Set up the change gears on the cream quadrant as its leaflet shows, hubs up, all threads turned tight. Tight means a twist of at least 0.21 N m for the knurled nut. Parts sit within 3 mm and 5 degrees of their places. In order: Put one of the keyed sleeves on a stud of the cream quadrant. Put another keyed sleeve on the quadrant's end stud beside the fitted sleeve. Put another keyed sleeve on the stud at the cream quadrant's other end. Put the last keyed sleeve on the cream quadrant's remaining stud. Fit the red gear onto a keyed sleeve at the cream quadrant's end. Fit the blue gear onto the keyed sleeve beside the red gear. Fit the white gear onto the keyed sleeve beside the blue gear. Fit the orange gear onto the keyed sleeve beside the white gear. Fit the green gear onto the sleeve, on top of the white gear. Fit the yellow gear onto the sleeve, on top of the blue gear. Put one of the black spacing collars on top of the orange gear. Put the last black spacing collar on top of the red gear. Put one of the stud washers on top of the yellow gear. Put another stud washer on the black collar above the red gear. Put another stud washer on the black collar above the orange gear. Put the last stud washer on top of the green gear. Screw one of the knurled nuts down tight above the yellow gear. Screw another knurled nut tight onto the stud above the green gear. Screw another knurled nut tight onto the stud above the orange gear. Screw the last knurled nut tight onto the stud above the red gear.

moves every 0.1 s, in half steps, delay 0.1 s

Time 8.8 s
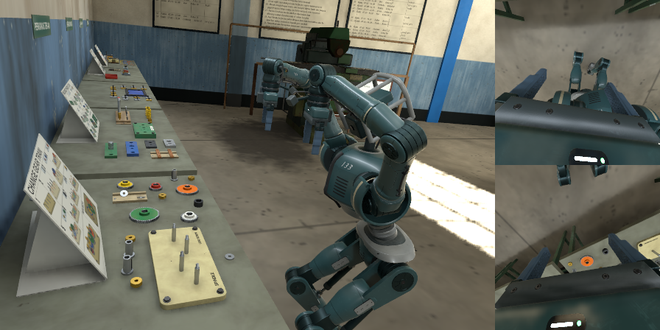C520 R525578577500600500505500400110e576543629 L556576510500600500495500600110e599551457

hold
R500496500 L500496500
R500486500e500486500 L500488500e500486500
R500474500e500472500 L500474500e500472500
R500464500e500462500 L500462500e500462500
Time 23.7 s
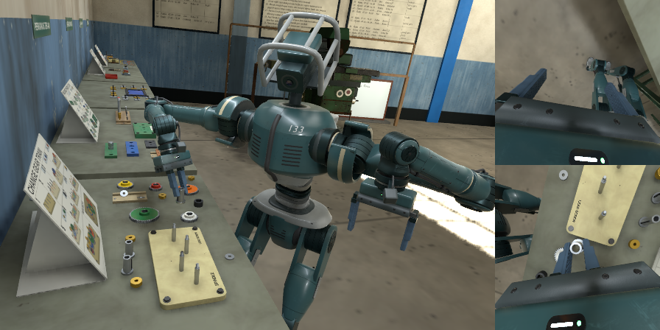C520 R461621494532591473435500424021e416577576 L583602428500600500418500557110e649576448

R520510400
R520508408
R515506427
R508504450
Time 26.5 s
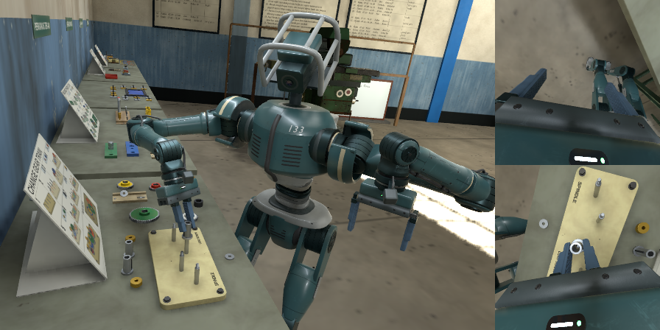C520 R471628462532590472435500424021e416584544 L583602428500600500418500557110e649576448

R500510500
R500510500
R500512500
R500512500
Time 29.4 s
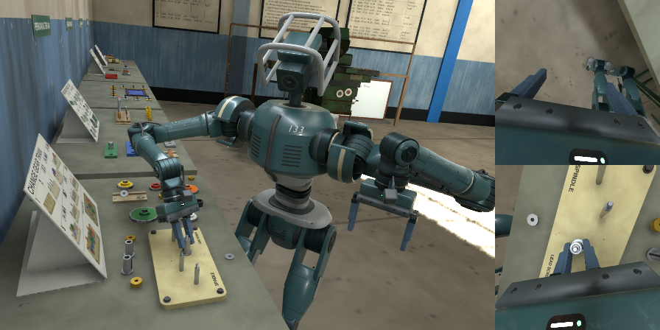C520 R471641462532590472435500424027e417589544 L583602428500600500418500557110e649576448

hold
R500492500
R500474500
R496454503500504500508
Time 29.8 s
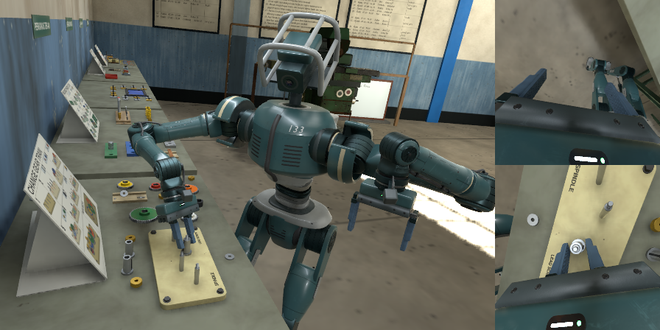C520 R471640462532590472435500424030e417589544 L583602428500600500418500557110e649576448

R487442508502512502500
R469440521505526503500
R444454541507546505500
R428470556509562507500
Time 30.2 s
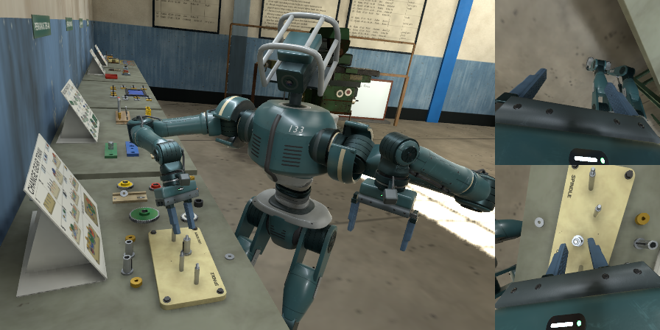C520 R466627466526592469424500435038e415582551 L583602428500600500418500557110e649576448

R425484563509568507500
R429494562511568504500
R430500558512568502500
R432500555512568502500
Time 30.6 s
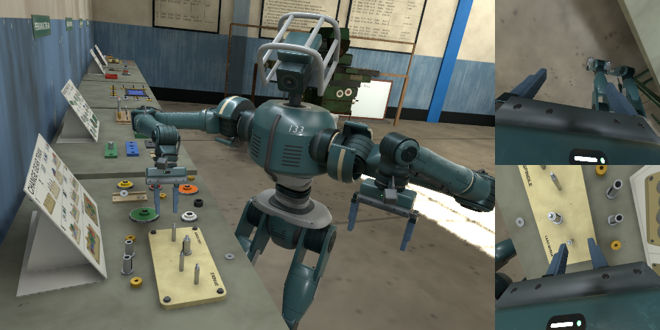C520 R449624479506595468402500481038e415578567 L583602428500600500418500557110e649576448

R436500555512568500500
R438500555512568498500
R438502555512568496500e508484537
R439500552512568496500
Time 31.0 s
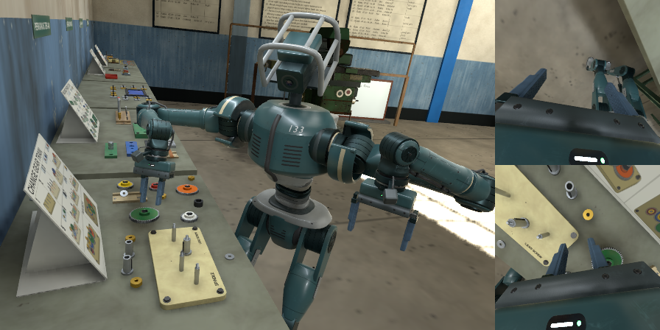C520 R435624491493597478406500533038e416576577 L583602428500600500418500557110e649576448

R441500552511568494500
R441500552511568492500
R441500552509568492500
R441500550507568491500
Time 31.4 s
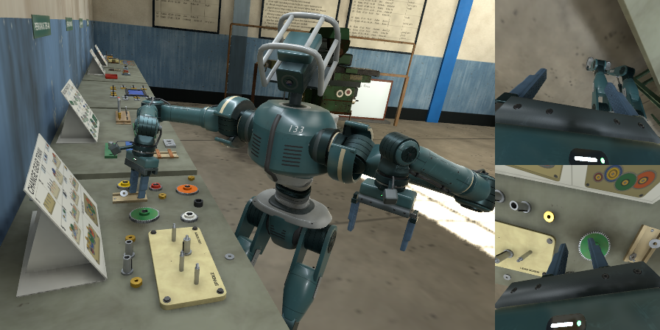C520 R421624503489599490435500576038e418574584 L583602428500600500418500557110e649576448

R441500550506568489500
R441500552504568489500
R439500552504568489500
R439500552502566489500
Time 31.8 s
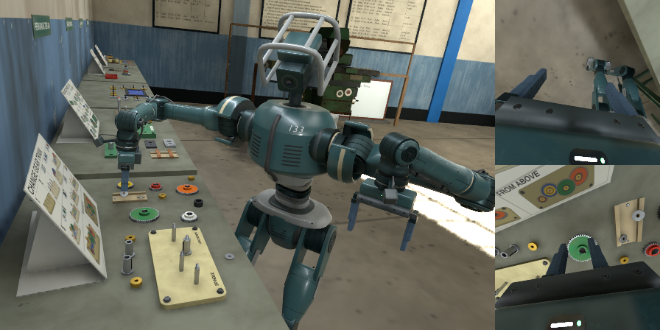C520 R410624513494600498477501597038e420574589 L583602428500600500418500557110e649576448

R438500553500568490500
R436500555498568490500
R436500557496566488500
R432500557494568489500
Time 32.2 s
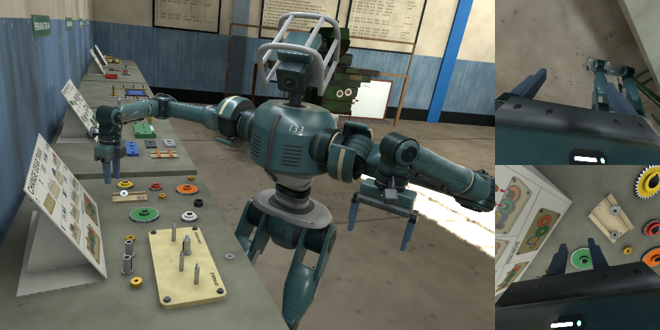C520 R394624526504600499535500594038e424572597 L583602428500600500418500557110e649576448

R428500558494568491500
R420500555493568493500
R412500546493566493500
R404500532493558495500
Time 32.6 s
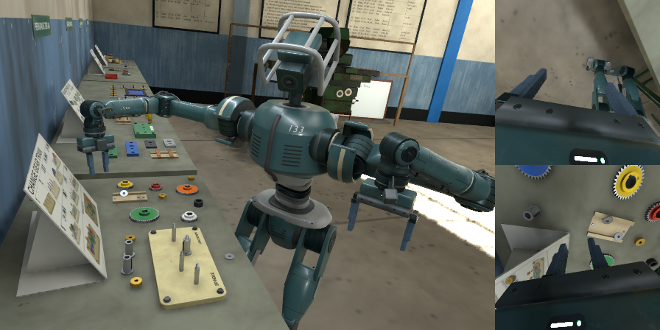C520 R380624538509599491573500568038e425572599 L583602428500600500418500557110e649576448

R397500504494540499500
R409506474498520500500e460510415
R437522447500508500500
R464532441
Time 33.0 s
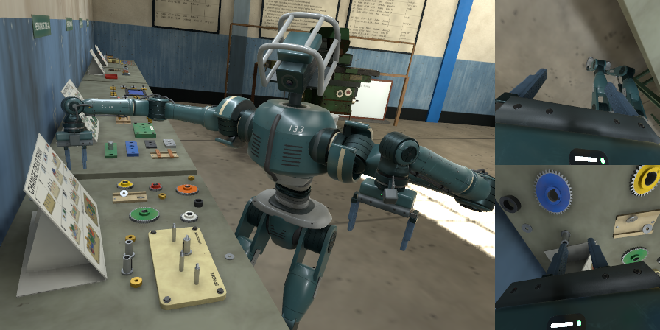C520 R357625538508598484591499541038e417574582 L583602428500600500418500557110e649576448

R486542464
R496536488
R500520498
hold
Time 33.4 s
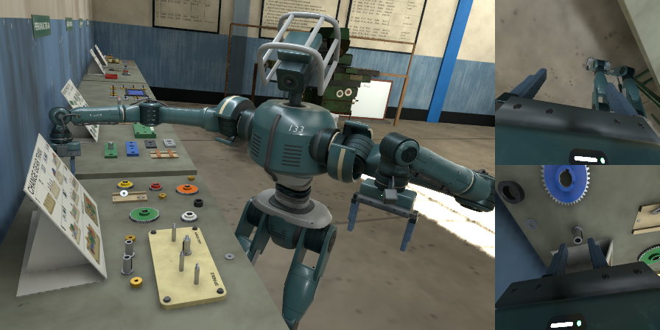C520 R354633532508598484591499540038e416577577 L583602428500600500418500557110e649576448

hold
hold
R503514495
R504530489500498500500
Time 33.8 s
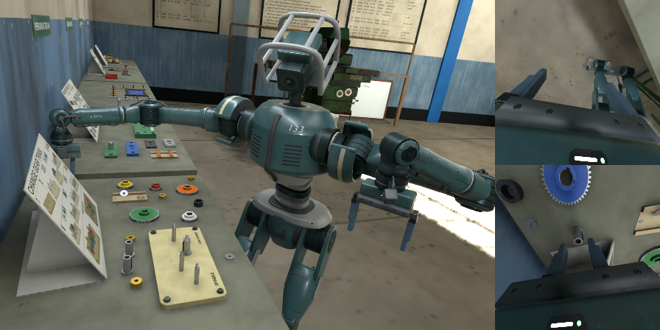C520 R354633531507598484591500541038e416577577 L583602428500600500418500557110e649576448

R504542487
R504544489
R503536491
R501526496500500502470
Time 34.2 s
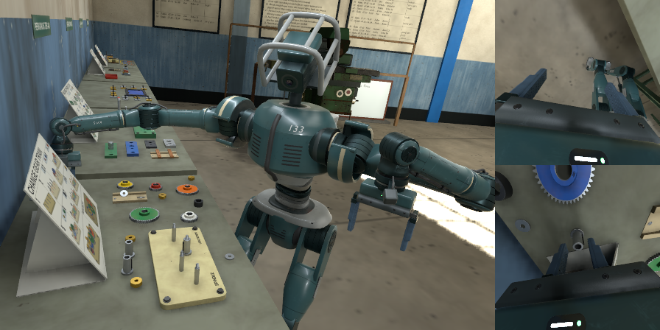C520 R355642529508598484591499542038e416580575 L583602428500600500418500557110e649576448

R502514498
hold
hold
hold
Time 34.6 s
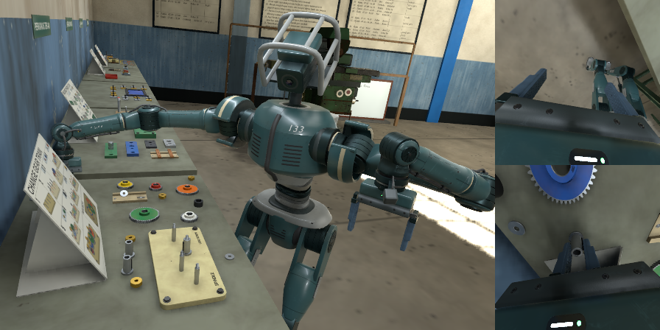C520 R355645529507598484591500542022e416580575 L583602428500600500418500557110e649576448

hold
R500496500
R500478500
R500454502
R502430514
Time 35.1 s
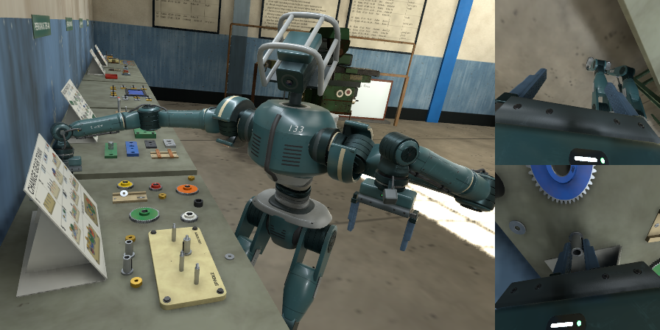C520 R355642529507599484591500542022e416579576 L583602428500600500418500557110e649576448

R506412527
R515412544
R527422554500498498500
R556444546500492498500
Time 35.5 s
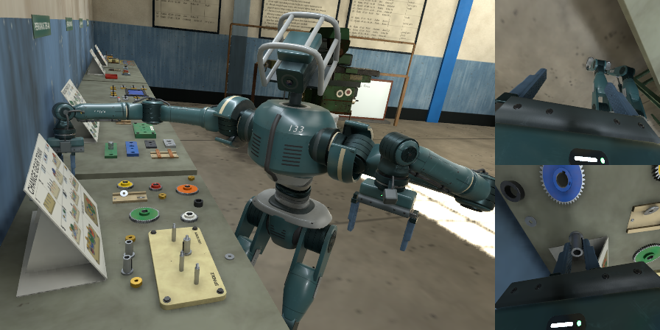C520 R358623536507599484591501542022e419574586 L583602428500600500418500557110e649576448

R585468525500484498500
R601486496500474500500
R600496470500468498500
R598502452500462498500
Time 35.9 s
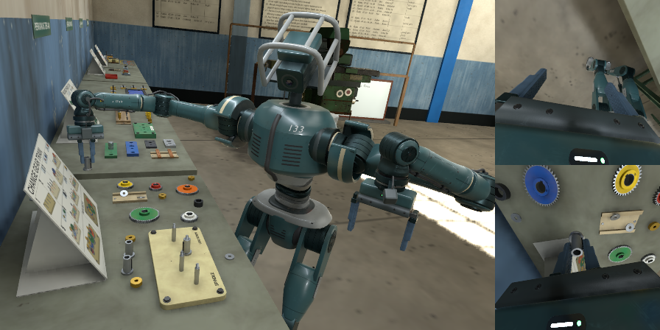C520 R376617539508599485584501555022e426571600 L583602428500600500418500557110e649576448

R594502442500460498500
R589502437500458498500
R589502433500456498500
R589500433500456498500
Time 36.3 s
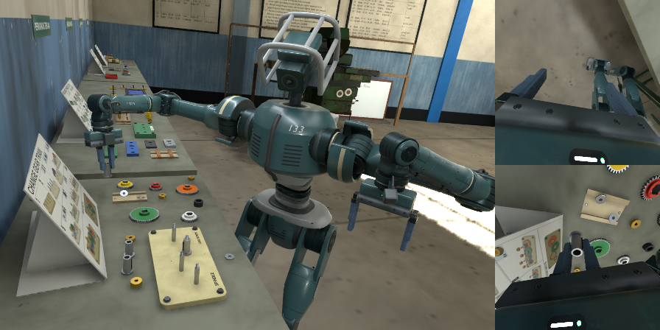C520 R396617527513599489563500578022e425571598 L583602428500600500418500557110e649576448

R587500435500456498500
R587500435498454498500
R587500435498454500500e475502447 Le500500498
R587500437500456500500
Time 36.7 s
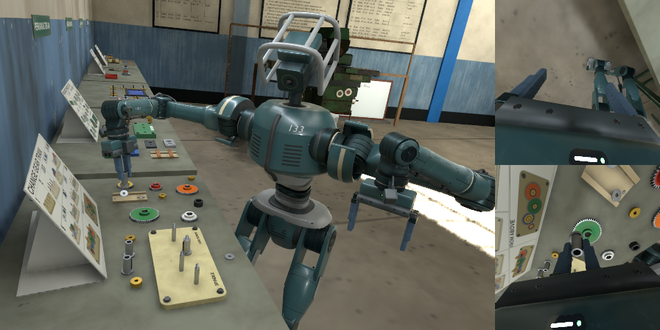C520 R413617514516598493537501593022e421573591 L583602428500600500418500557110e649576448

R585498438500458500500
R587500435500458498500
R585500436500460498500
R587502437500462500500
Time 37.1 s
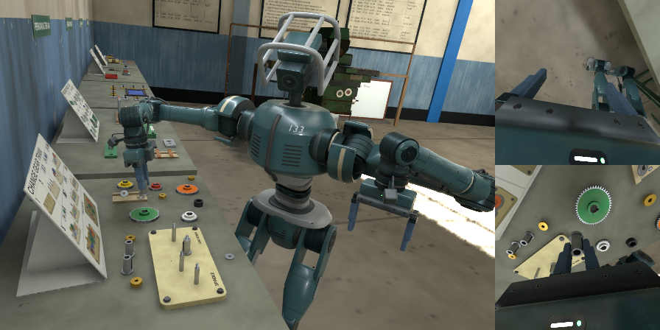C520 R433617500517599499505500600022e416574575 L583602428500600500418500557110e649576448

R585502438500466500500e493500404
R582508440498474498500
R575516448498482498500
R555522467500490500500
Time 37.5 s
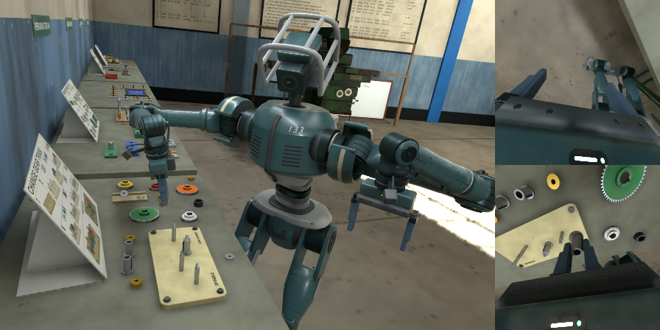C520 R454619485517598503478501597021e414576550 L583602428500600500418500557110e649576448

R536524482500496500500
R517514491
R506504497
hold
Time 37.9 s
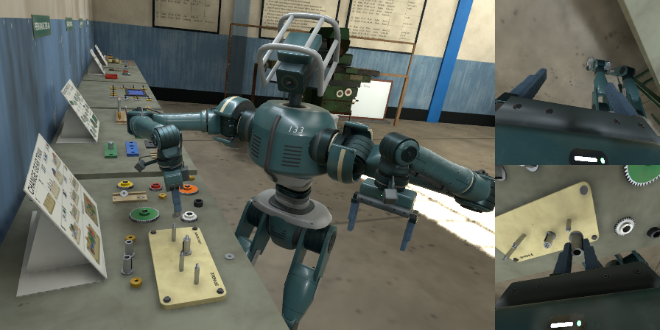C520 R460623481517598504475501597021e415578545 L583602428500600500418500557110e649576448

hold
R498500500
R497502496
R497504492
R496504490
